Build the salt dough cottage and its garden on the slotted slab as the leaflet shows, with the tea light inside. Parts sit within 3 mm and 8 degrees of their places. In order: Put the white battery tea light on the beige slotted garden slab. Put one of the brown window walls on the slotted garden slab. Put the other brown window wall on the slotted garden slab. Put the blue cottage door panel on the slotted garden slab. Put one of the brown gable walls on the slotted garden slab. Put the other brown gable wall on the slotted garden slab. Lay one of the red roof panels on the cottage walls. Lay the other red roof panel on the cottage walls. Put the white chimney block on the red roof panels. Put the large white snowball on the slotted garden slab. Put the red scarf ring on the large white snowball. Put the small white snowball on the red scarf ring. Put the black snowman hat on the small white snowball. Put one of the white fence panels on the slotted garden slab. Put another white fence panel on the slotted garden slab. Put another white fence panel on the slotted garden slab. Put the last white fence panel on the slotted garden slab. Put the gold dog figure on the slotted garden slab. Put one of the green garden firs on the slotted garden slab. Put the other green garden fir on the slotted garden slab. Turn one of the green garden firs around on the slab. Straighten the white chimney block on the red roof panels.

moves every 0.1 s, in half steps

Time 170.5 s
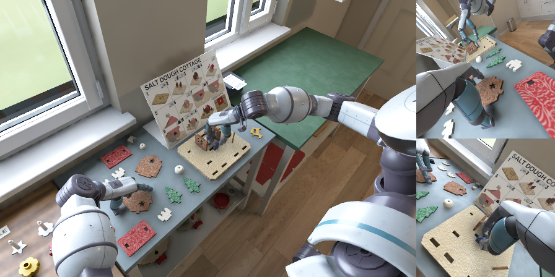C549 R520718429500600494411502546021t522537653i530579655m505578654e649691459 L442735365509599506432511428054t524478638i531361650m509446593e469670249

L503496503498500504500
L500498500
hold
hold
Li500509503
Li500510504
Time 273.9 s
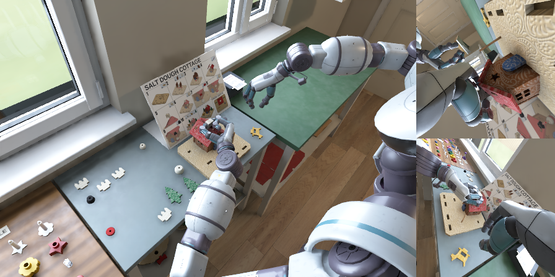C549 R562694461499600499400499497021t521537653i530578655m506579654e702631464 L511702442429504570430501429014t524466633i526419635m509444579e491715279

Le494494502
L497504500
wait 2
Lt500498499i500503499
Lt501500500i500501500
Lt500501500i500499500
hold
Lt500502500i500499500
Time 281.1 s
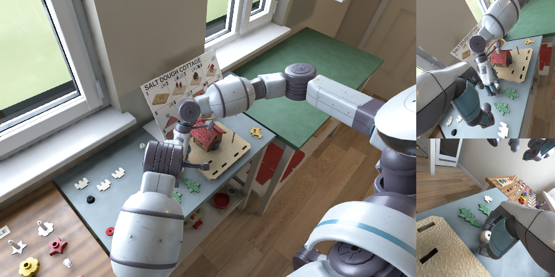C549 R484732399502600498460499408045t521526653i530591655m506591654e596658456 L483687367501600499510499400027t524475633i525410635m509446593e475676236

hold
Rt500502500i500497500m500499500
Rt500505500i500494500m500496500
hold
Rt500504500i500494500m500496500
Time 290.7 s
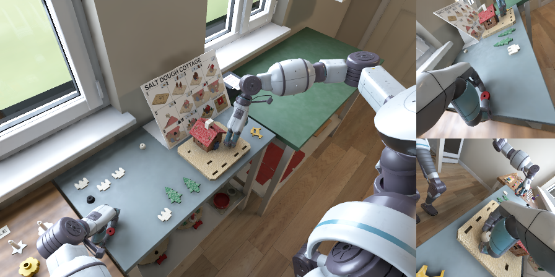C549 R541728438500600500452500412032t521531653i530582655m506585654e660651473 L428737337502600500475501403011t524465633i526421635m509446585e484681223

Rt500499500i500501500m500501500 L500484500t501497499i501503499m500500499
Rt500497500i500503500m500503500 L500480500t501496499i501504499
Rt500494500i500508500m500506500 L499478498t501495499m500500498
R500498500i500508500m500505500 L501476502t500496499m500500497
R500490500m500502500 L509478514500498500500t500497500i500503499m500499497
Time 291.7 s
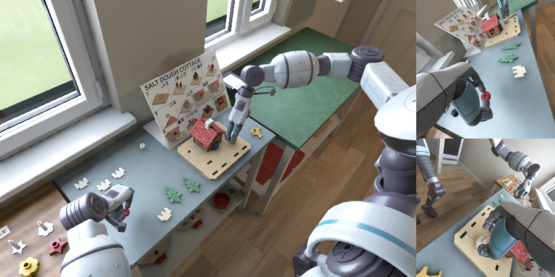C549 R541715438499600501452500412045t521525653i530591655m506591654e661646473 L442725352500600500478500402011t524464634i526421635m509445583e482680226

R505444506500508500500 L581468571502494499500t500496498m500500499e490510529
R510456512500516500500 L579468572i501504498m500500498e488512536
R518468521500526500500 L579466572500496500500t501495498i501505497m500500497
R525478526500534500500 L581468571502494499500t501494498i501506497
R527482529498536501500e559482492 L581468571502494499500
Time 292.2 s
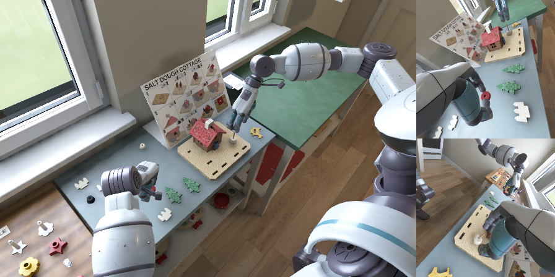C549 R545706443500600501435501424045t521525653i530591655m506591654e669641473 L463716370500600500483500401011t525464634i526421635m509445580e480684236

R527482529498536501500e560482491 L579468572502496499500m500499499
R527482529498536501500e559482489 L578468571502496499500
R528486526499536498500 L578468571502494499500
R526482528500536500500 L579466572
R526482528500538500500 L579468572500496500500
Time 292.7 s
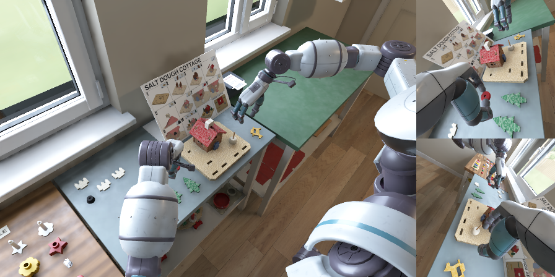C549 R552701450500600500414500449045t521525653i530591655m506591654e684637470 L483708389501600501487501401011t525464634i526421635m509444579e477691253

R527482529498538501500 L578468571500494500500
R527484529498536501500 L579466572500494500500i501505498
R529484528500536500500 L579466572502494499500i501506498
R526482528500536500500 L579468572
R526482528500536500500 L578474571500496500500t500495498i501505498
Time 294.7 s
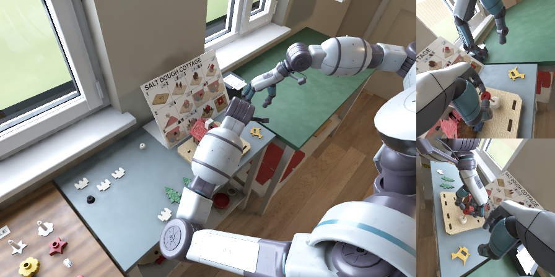C549 R563694461500600499400500498045t521525653i530591655m506591654e702633464 L540712439500600501501501400011t524465634i526421635m509444580e493706318

Lm500501503
hold
hold
L501504504
L501510507498500501500
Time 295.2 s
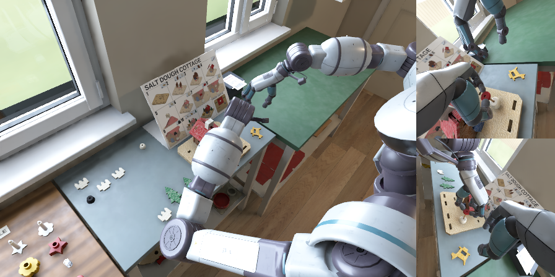C549 R563694461500600499400500498045t521525653i530591655m506591654e702633464 L540713440500600501501501400011t524465634i526421635m509445582e493706319

L501514504
L500514503
L500514500
L500510500
hold
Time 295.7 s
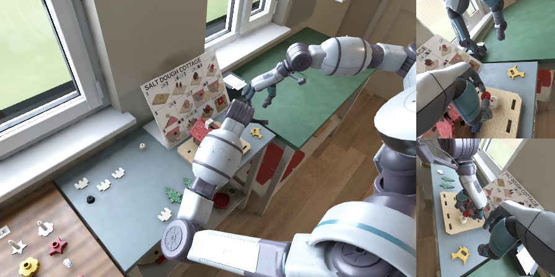C549 R563694461500600499400500498045t521525653i530591655m506591654e702633464 L540716440500600500501500400011t524465634i526421635m509445582e494707318

hold
hold
L500506500
L500514500
L500524500
L500532500
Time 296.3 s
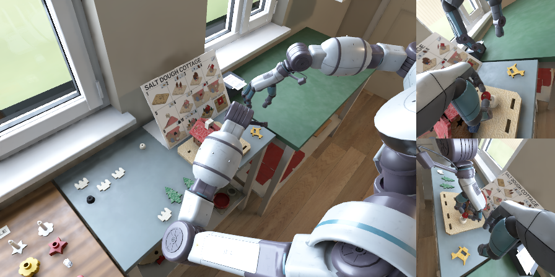C549 R563694461500600499400500498045t521525653i530591655m506591654e702633464 L540719440499600500501500400011t524465634i526421635m509445582e494708317

L500536500
L500532500
L500520500
L500510500
L500504500
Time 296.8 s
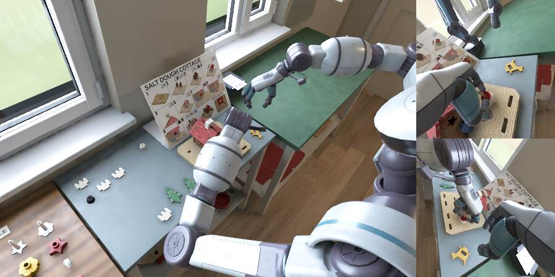C549 R563694461500600499400500498045t521525653i530591655m506591654e702633464 L540725440500600500501500400011t524465634i526421635m509445582e496711315

hold
hold
Lt500498500i500502499m500500501
L498500501t500499500i500501500
Lt500501500i500499500m500500499
Lm500500499
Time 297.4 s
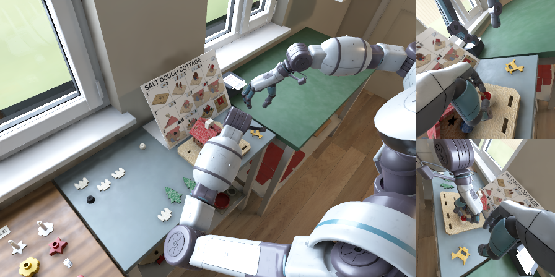C549 R563694461500600499400500498045t521525653i530591655m506591654e702633464 L540725441500600500501500400011t524465634i526421636m509445583e496711315

Lt500502500i500498500
Lt500502500i500497500m500500501
Lt500505500i499494500m500501506
L500498500t500507500i499492500m500500507
L500488500t500505500m500500507
L500476500m500500505
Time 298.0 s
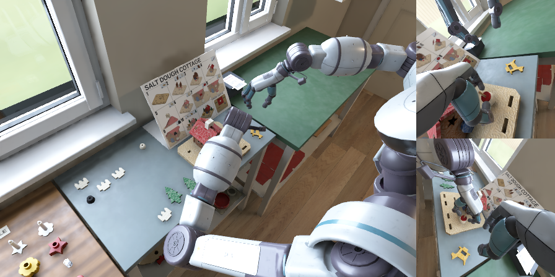C549 R563695461500600499400500498045t521525653i530591655m506591654e702633464 L540724441500600500501500400022t524472634i525413636m509445589e496711315

L500456500m500500504
L500442500
L496442501502504509500
L490454501505508519500
L487466500509510526500e475466505
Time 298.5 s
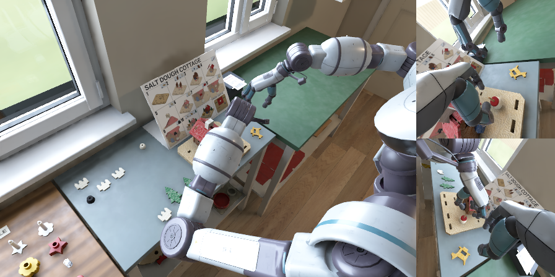C549 R563695461500600499400500498045t521525653i530591655m506591654e702633464 L538712441493600502498502400023t524472634i525412636m509445593e493705319

L486472499510512531500
L483474499513514534500
L482476497513514534500
L482476497513514534500
L482476497513514534500
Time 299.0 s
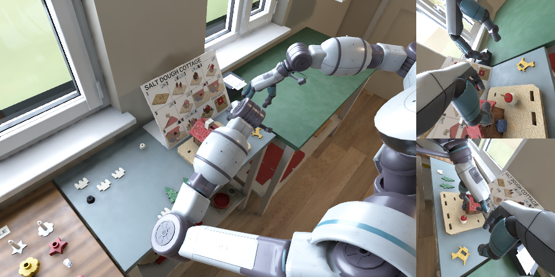C549 R563695461500600499400500498045t521525653i530591655m506591654e702633464 L533705441466593515484510402023t524472634i525412636m509445593e487698318

L482476497513514534500
L483476499514514532500
L482476497514514532500
L482478497513516534500
L482478497513514534500e477476475
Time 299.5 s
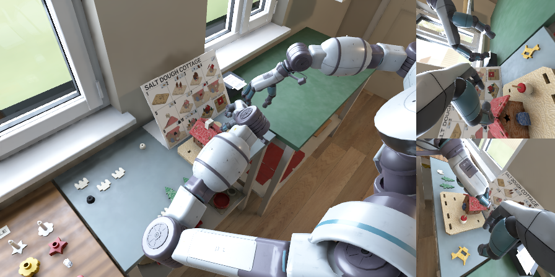C549 R563694461500600499400500498045t521525653i530591655m506591654e702633464 L527698441444576532468515406023t524472634i525412636m509445593e482693313

L482480497513514534500
L480480498513514534500
L479482497513514534500
L479482497514516532500
L479484497514516532500
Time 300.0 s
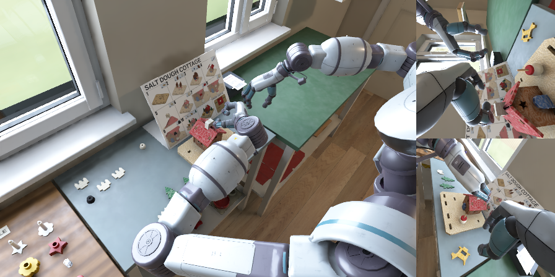C549 R563695461500600499400500498045t521525653i530591655m506591654e702633464 L521692441429552548452514413023t524472634i525412636m509445593e477689305

L477486498513514534500
L477488498513514534500
L477492498514514535500e485488458
L477496498514514532500
L476504497514514532500
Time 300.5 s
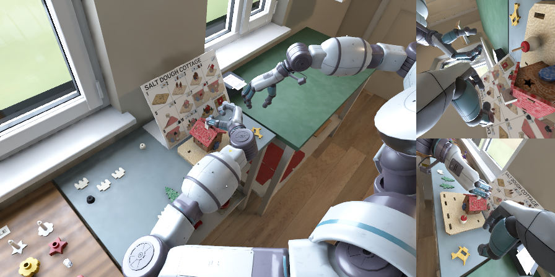C549 R563694461500600499400500498045t521525653i530591655m506591654e702633464 L515688441425523562438507422023t524472634i525412636m509445593e473686295

L477514498513514531500
L480526498510512528500
L485534497508510522500
L492534499506506513500
L497530500
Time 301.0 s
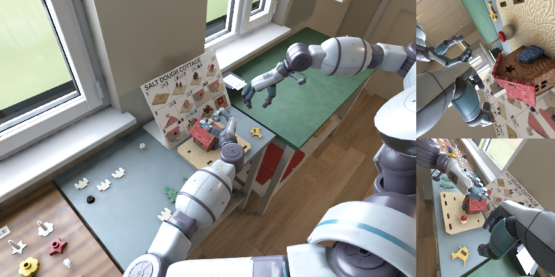C549 R563694461500600499400500498045t521525653i530591655m506591654e702633464 L511693441428502570430500428023t524472634i525412636m509445593e475691285

L500516500
hold
hold
hold
L500500500
hold
hold
Lt500502500i500498500
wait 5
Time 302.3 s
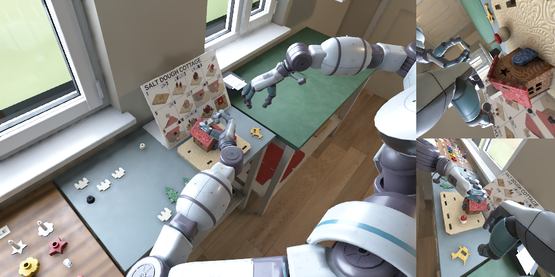C549 R563694461500600499400500498045t521525653i530591655m506591654e702633464 L511695441428501570430500428026t524474634i525410636m509445593e476693284

L500506500
L500514500
L500524500e502504496
L499528498e502504496
L497524500497502500500e505508493
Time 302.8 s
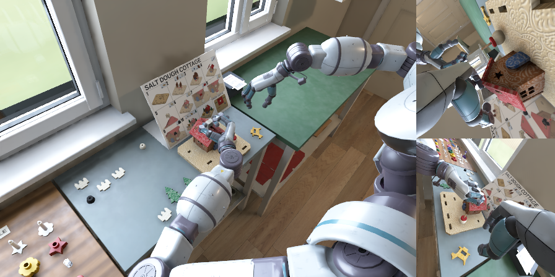C549 R563694461500600499400500498045t521525653i530591655m506591654e702633464 L511699441428501570430500428026t524474634i525410636m509445593e476694284

L500520500e506510495
L500510500500500500500e503504497
Le500502500
hold
hold
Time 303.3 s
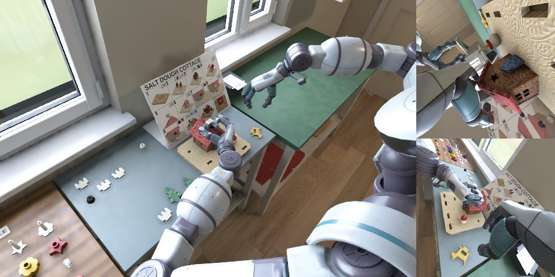C549 R563695461500600499400500498045t521525653i530591655m506591654e702633464 L511702441429502570430499429026t524474634i525410636m509445593e477695283

Lt500498500i500502500
Lt500495500i500506500
hold
Lt500496500i501506500
Li501506500
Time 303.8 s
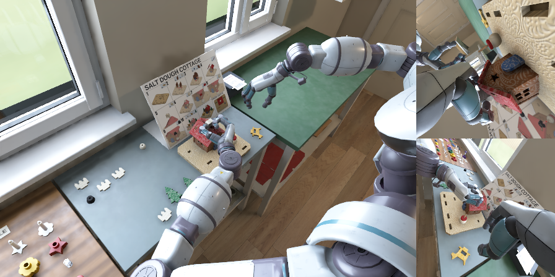C549 R563694461500600499400500498045t521525653i530591655m506591654e702633464 L511702441429502570430499429017t524469634i526416636m509445593e477695283

Li501505500
Lt500498500i500501500
Lt500501499i500502499
Lt500498498i500504498m500500497
Lt501496498i501506497m500501496
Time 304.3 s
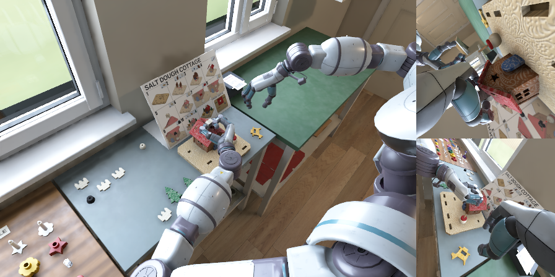C549 R563694461500600499400500498045t521525653i530591655m506591654e702633464 L511702441429502570430499429015t524468633i526419635m509445591e477695283

hold
Lt500495499i501507498m500500496
Lm500500496
Lm500500496
Lm500500496
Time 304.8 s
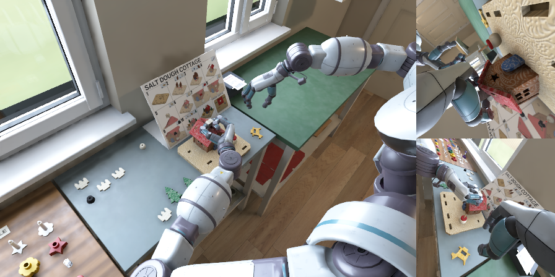C549 R563694461500600499400500498045t521525653i530591655m506591654e702633464 L511702441429502570430499429014t524467633i526420636m509446585e477695283

hold
L500496500m500500496
L498492501
L497492503m500499497
L497494503
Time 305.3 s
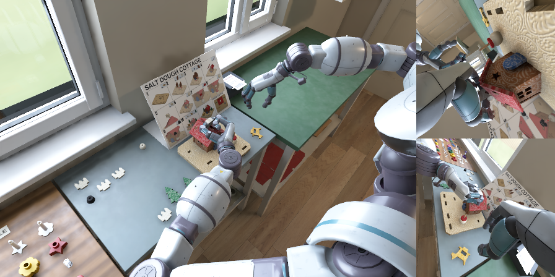C549 R563694461500600499400500498045t521525653i530591655m506591654e702633464 L510701441429502570430499429014t524467633i526420636m509446580e477694284

hold
hold
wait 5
L500504500
L502508499502500499500
L502510499
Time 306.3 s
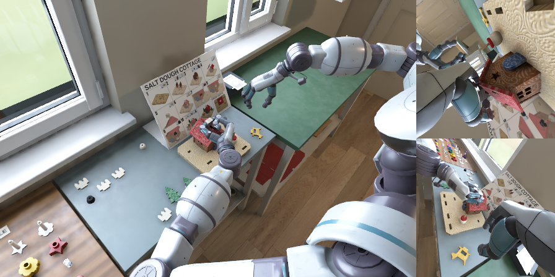C549 R563694461500600499400500498045t521525653i530591655m506591654e702633464 L510701441429502570430500429014t524467633i526420636m509445579e477695283

L500508500
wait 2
Lt501497499i501505498
Lt500499499i500502499
Lt500501500i500499500
hold
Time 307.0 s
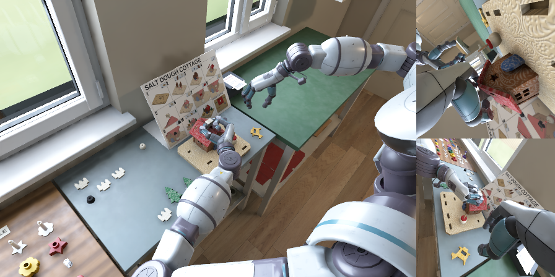C549 R563694461500600499400500498045t521525653i530591655m506591654e702633464 L510702441429502570430500429015t524467633i526419636m509445579e477696283

Lt500501500
Lt500501500i500499500
Lt500504500i499497499
Lt501508501i499492499m500501504
Lt501508500i499491500m500500507
Lt500504500i499494500m500500507
Lt500500499i500498500m500500508
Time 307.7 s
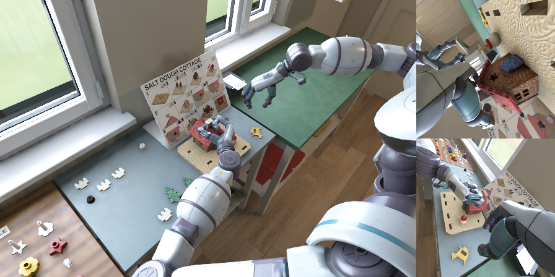C549 R563694461500600499400500498045t521525653i530591655m506591654e702633464 L510702441429502570430500429029t524476634i525409635m509445586e477696283

Lm500500506
Lm500500505
Lt500499500
hold
hold
R519494510500502500500 L500492500
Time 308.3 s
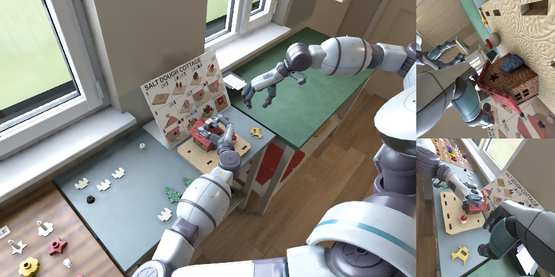C549 R563694461500600499400500498045t521525653i530591655m506591654e702633464 L510702441429502570430500429027t524475633i525409635m509445592e477696283

R541484521500506500500 L500482500
R568474531500510500500 L496466498500498497500
R582468535500510500500 L492456499501496492500
R574470535500510500500 L482452497500490482500
R554478527 L474458493500486472500e490480506
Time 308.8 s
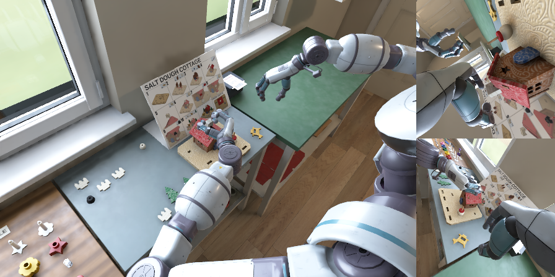C549 R579688469500600500400500505045t521525653i530591655m506591654e717633456 L509694441427506568432505427027t524474633i525409635m509445592e475692284

R527490514500504500500 L465462493501484467500e491482505
R510498505 L464466491500482466500
L464470491500482466500
R498500501 L465474493500482466500
L464482494501482467500
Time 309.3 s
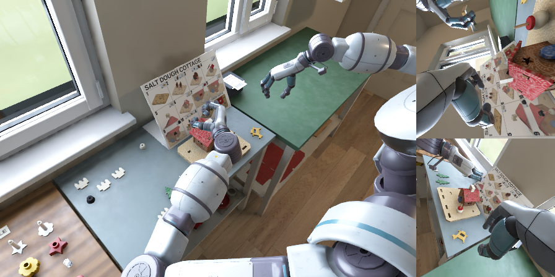C549 R582687470500600500400500507045t521525653i530591655m506591654e721633453 L500687439423527558446521418027t524474633i525409635m509445592e474689285

L464484494501482467500
L462488493500482466500
L462490493500482466500
L462492493500482466500
L462492493500482466500
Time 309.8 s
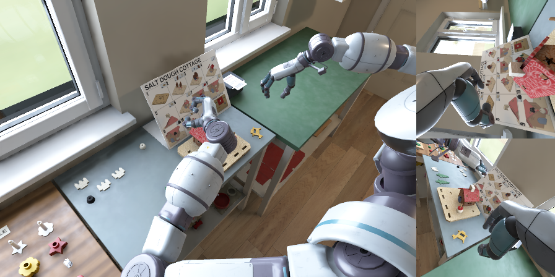C549 R582687471500600500400500507045t521525653i530591655m506591654e721633453 L491685436426550546469535412027t524474633i525409635m509445592e474689286

L462492493501482467500e497494503
L461496494501482467500
L460496492500482466500
L460496492500482466500
L460498492500482466500
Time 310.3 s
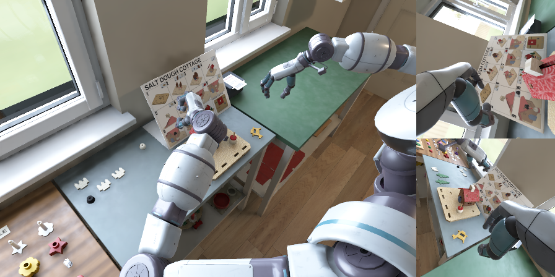C549 R582687471500600500400500507045t521525653i530591655m506591654e721633453 L481684434439571535495540409027t524474633i525409635m509445592e473688287

L461502494500482466500
L460502492500482466500
L460504492501482467500
L458508491501482467500
L460512492499482467500e499498498
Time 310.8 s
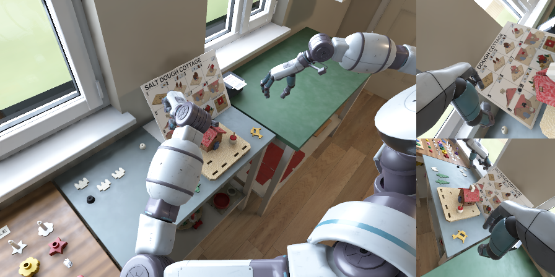C549 R582687471500600500400500507045t521525653i530591655m506591654e721633453 L471686432460588526524537411027t524474633i525409635m509445592e473688288

L458516491499482467500e499498498
L458518491501482467500e500502497
L460526489501484467500
L458528491501484467500
L458540491499482467500
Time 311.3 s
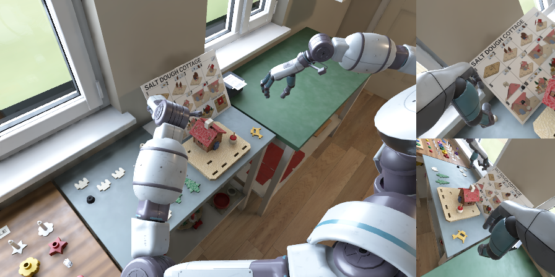C549 R582687471500600500400500507045t521525653i530591655m506591654e721633453 L461692429485596522547526416027t524474633i525409635m509445592e474689287

L460548492499482467500
L461564491500484469500
L461580491501484470500
L461594491501482470500
L461600491501484470500
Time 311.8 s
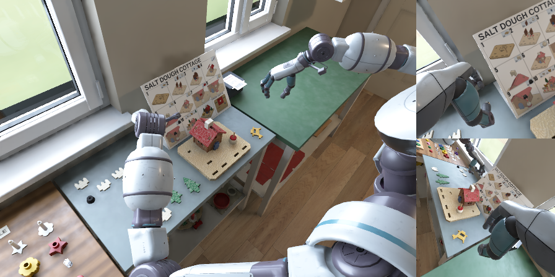C549 R582687471500600500400500507045t521525653i530591655m506591654e721633453 L452710427510597521565509425027t524474633i525409635m509445592e478696286

L463598497499486474500e517526496
L467588501500490482500
L477562507499494490500
L485538507
L494514508
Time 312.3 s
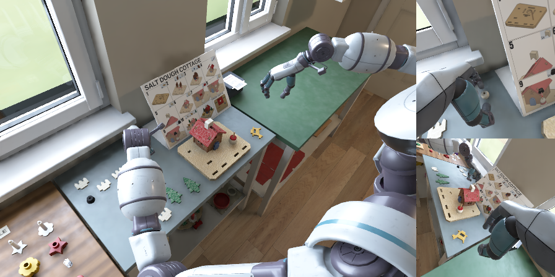C549 R582687471500600500400500507045t521525653i530591655m506591654e721633453 L446728427523595521571498430027t524474633i525409635m509445592e481701287

L498504504501500502500
hold
hold
hold
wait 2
L498506501t500496500i500504500
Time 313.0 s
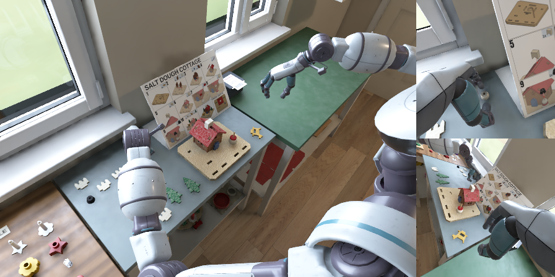C549 R582687471500600500400500507045t521525653i530591655m506591654e721633453 L445729428523595522571499430027t524474633i525409635m509445592e481701287

L495512504t500498500i500502500
L494520508t500496499i500504499m500500498
L491524511t500499500i500502500m500500501
L491526511i500502500m500501500
L492522509t500501500m500500501
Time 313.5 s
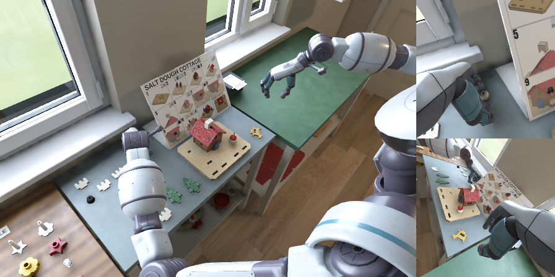C549 R582687471500600500400500507045t521525653i530591655m506591654e721633453 L443735430523595522571499430021t524471633i525413635m509446592e482702289

L494516508t500500501
L494516505t500499500
L497512503t500499500
L500510500
L500506500
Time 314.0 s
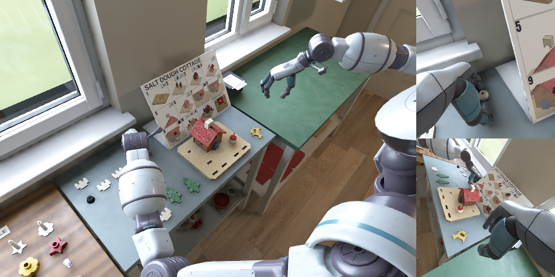C549 R582687471500600500400500507045t521525653i530591655m506591654e721633453 L442737431523595522571499430021t524470633i525413635m509445592e483703291

Lt500501500i500499500
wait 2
Lt500497501i500503501
Lt500496501i500504501
hold
Lt500496500i501505500
Li501505500
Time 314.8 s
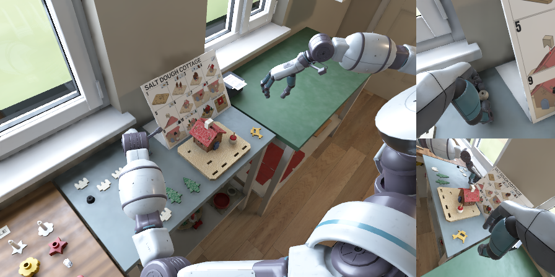C549 R582687470500600500400500507045t521525653i530591655m506591654e721633453 L442737431522595522571499430016t525468633i526417635m509445592e483703291

Li501505500
Lt499498500i500505500
Lt500501500i500501499
Lt500498499i500502498m500500498
Lt500496498i501504497m500501496
